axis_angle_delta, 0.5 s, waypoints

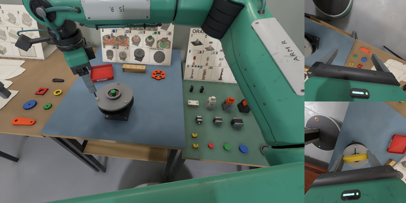R 483 150 200, 1 0 -100, 92 38 1, 71. L 420 400 236, 0 0 -100, 0 100 0, 110. Base. Camera 130 -8 491, 63 -9 -77, -14 -99 0

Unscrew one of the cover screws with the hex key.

right position: 0.1 0.0 0.4; rotation: 0.01 0.00 -1.00 66.6; gripper: 6.1
left position: 0.0 0.0 0.0; rotation: 0.26 0.94 -0.20 0.2
base: 0.0 0.0 0.0
